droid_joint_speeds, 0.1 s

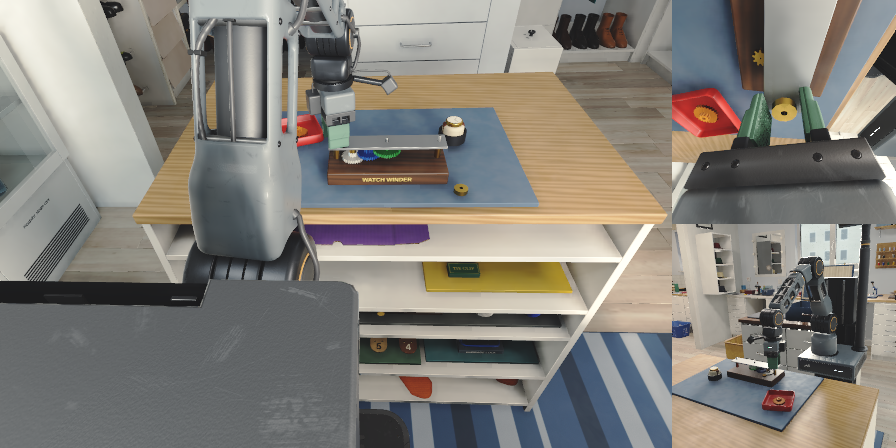R joints 8 19 109 0 53 -116, 479 -57 89, 0 0 -100, -95 -31 0, 34. Torso joints 457. Base. Camera -208 -115 503, 73 7 -68, 5 -100 -5

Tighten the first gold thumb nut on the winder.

[0.00, 0.00, 0.00, 0.00, 0.00, 0.00, 0.85, 0.000, 0.000, 0.000, 0.00]
